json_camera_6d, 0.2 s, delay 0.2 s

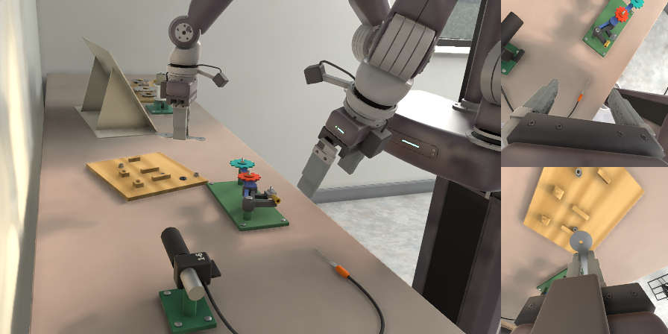R -158 -77 1066, -8 94 34, 8 -33 94, 15. L 120 11 718, -29 70 65, 69 -32 65, 94. Base. Camera 419, 7 -94 -34
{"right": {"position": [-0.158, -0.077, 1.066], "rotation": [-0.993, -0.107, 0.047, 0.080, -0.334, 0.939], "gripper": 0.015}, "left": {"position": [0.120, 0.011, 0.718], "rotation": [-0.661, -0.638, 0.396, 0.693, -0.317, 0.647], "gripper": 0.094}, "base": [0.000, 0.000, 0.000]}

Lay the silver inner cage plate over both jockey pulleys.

{"right": {"position": [-0.114, -0.072, 1.042], "rotation": [-0.808, 0.134, -0.574, -0.584, -0.318, 0.747], "gripper": 0.000}, "left": {"position": [0.120, 0.011, 0.718], "rotation": [-0.661, -0.638, 0.395, 0.693, -0.317, 0.647], "gripper": 0.094}, "base": [0.000, 0.000, 0.000]}
